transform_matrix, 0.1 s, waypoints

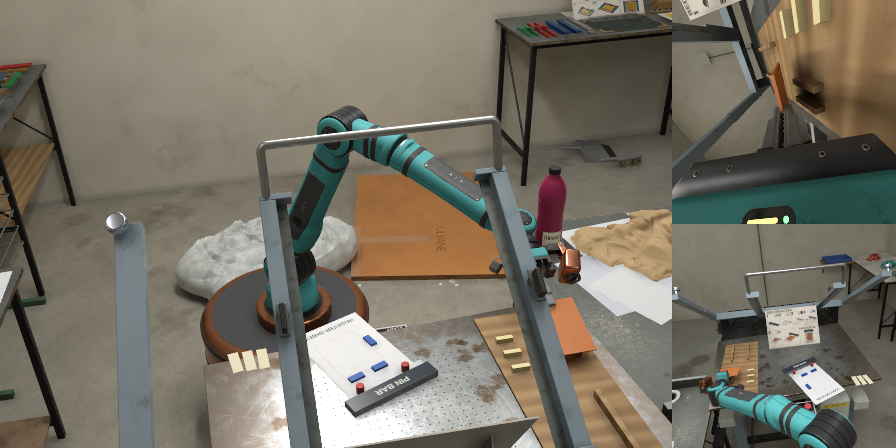R 1012 44 89, 80 -49 -35, -30 18 -94, 3. Base. Camera 1736 -1172 1090, -67 55 -49, 66 75 -6
matrix: -0.527 -0.300 0.795 1.012 -0.850 0.181 -0.495 0.044 0.005 -0.937 -0.350 0.089; gripper: 0.003
base: 0.000 0.000 0.000

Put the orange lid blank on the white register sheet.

matrix: -0.438 -0.380 0.815 0.931 -0.899 0.171 -0.403 -0.002 0.014 -0.909 -0.417 0.117; gripper: 0.005
